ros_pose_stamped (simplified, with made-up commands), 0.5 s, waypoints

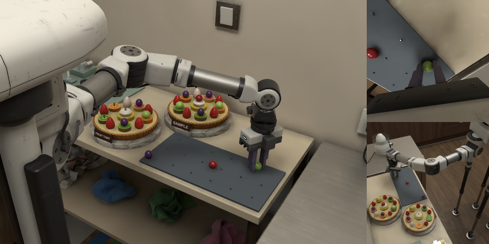R 782 -228 24, 0 0 -100, 86 -50 0, 25. Base. Camera -147 -550 729, 73 45 -51, 54 -84 3
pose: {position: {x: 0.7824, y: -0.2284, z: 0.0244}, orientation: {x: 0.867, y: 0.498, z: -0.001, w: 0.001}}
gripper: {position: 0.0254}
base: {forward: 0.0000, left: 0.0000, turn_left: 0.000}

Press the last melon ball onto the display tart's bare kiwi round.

pose: {position: {x: 0.7795, y: -0.2111, z: 0.0695}, orientation: {x: 0.867, y: 0.498, z: -0.001, w: 0.001}}
gripper: {position: 0.0126}
base: {forward: 0.0001, left: 0.0002, turn_left: 0.000}
